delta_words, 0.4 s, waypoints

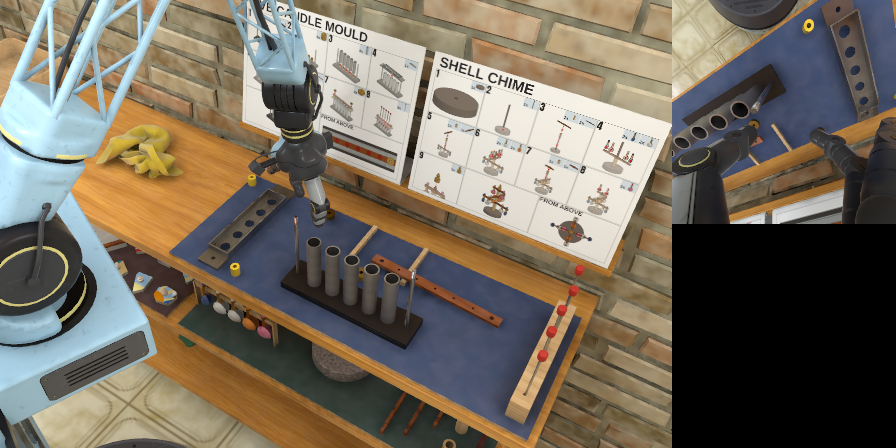R -44 889 975, 9 100 4, -43 1 90, 69, tips 0 -48 176, 30 123 159, 0 45 178, -30 123 159. Camera 1078, 1 70 72, 100 -1 0

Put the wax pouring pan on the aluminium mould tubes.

R left 62 down 45 away 60 tipnear 1 ccw 15 tipleft 2 open 1t500499500i500503497m500500500r500502498
